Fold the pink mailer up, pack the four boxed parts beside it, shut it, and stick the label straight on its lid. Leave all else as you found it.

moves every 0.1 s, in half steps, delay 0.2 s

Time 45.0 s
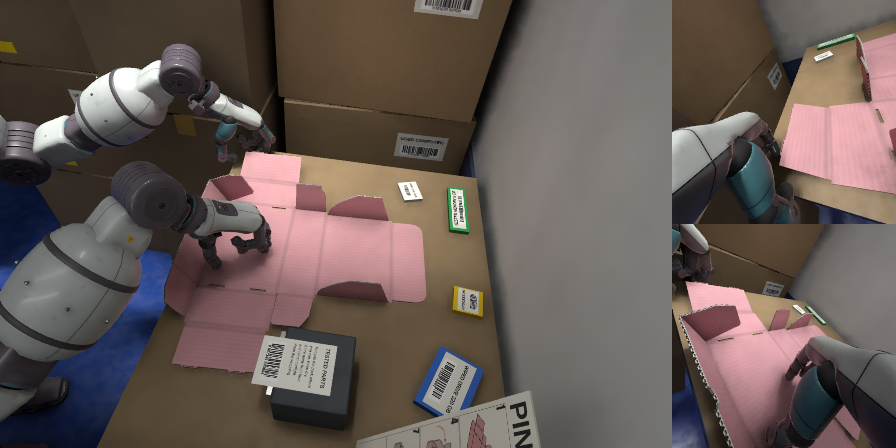C548 R460665373501600501591499542049t521510653i521606654m509554591e369656281 L452669451498599488411493454026t524474634i525409635m508446593e326663439

hold
L503504500
L506506500
hold
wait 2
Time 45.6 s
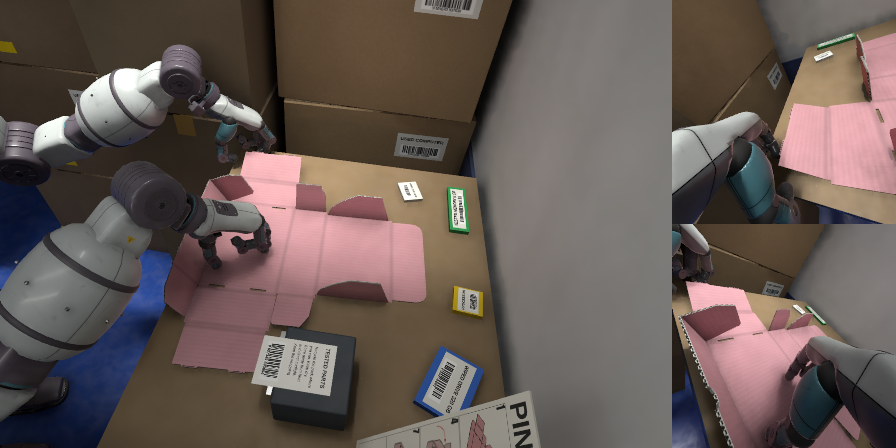C548 R460665373501600501591499542049t521510653i521606654m509554591e369656281 L452669451498599488411493454026t524474634i525409635m508446593e327663439

L500504482490502493500
L498504466480504490500
L497502462481508491500
L500492470487512494500
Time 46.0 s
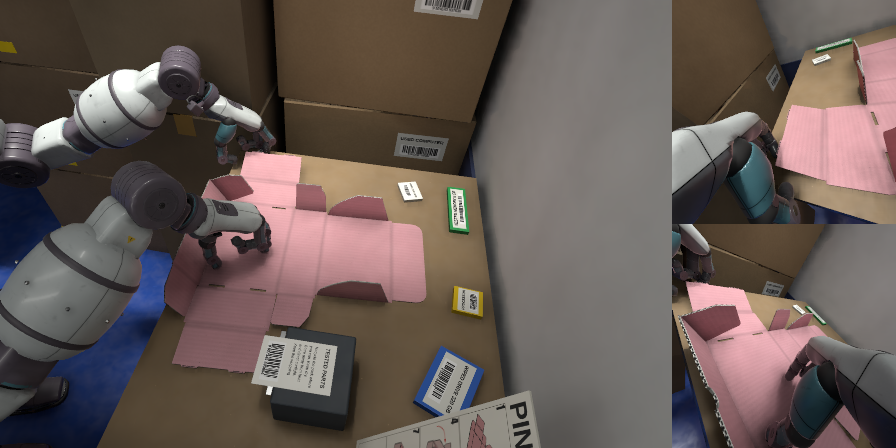C548 R460665373501600501591499542049t521510653i521606654m509554591e369656281 L452669447502598481410493456026t524474634i525409635m508446593e325664436

L503470470496520496500
L508446467504526498500m500501502
L512428463508532497500
L512422463508540494500m500500502
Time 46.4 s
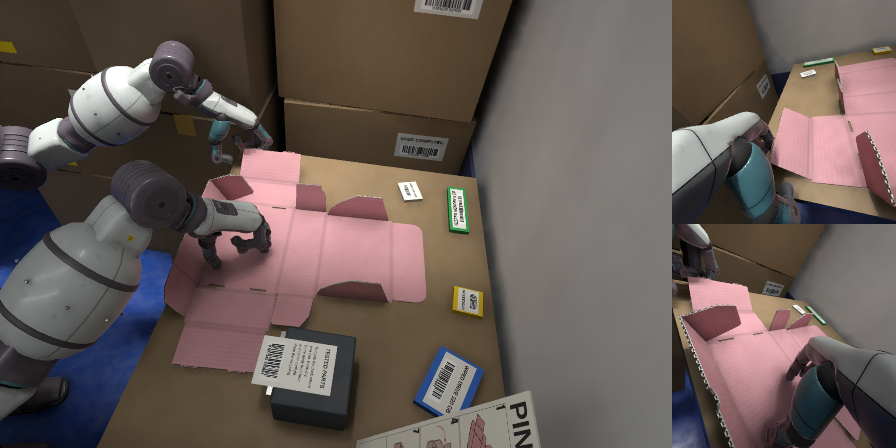C548 R460665373501600501591499542049t521510653i521606654m509554591e369656281 L451662442503597477405495468026t524474634i525409636m508446592e326664437

L510428453507556493500
L510434444508572491500i500501499
L513446434509580490500
L516460425509578490500m500500499
